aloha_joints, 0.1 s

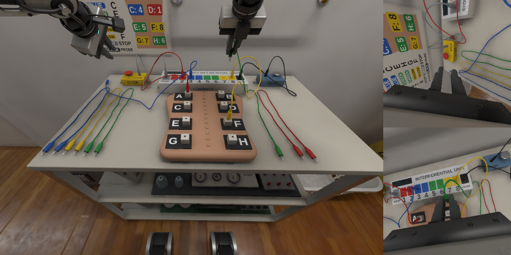R joints 123 18 -120 65 -73 67 43, 633 -135 191, 47 -1 -88, -1 -100 0, 11. L joints 128 44 -124 92 -102 55 -50, 619 267 190, 71 8 -70, -69 25 -68, 20. Torso joints 231. Base. Head 0 46. Camera 120 0 345, 70 0 -72, 0 -100 0
[2.236, 0.764, -2.163, 1.599, -1.772, 0.957, -0.880, 0.18, 2.142, 0.312, -2.092, 1.131, -1.278, 1.171, 0.750, 0.10, 0.231, 0.000, 0.000, 0.000, -0.001, 0.801]

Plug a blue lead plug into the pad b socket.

[2.166, 0.811, -2.169, 1.520, -1.811, 0.890, -1.216, 0.18, 2.108, 0.291, -2.140, 1.155, -1.416, 0.985, 0.853, 0.00, 0.231, 0.000, 0.000, 0.000, -0.002, 0.800]
